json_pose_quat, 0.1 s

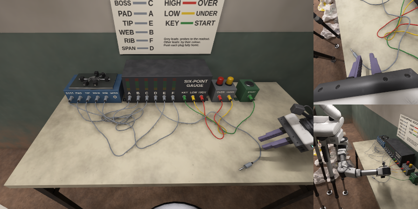R 650 -238 889, -16 64 -75, 97 25 0, 22. Base. Head 20 44. Camera 247 28 1352, 68 24 -69, 34 -94 0
{"arm": {"position": [0.650, -0.238, 0.889], "rotation": [0.279, -0.574, -0.739, -0.216], "gripper": 0.022}, "base": [0.000, 0.000, 0.000], "head": [0.342, 0.761]}

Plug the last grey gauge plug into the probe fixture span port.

{"arm": {"position": [0.641, -0.258, 0.877], "rotation": [0.288, -0.540, -0.765, -0.199]}}
